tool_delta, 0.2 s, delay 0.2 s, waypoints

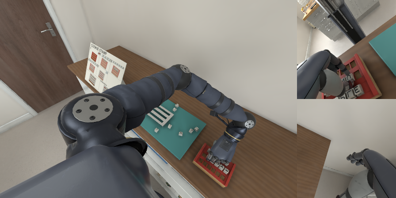R 476 181 -23, 0 100 0, 86 0 52, 96, tips 15 -12 123, 21 106 124, 4 106 125, -13 107 122, -28 104 102. L 285 601 195, -3 100 -3, 68 4 73, 3, tips 15 -35 124, 16 -61 125, 6 -45 63, -10 -43 56, -22 -42 51. Base. Head 59 47. Camera 651, 0 73 68, 100 0 0

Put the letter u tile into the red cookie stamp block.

R501500500 L500501500500500499505t500503500i499497500m500500501r500500500l501500501 B500500500 E500500
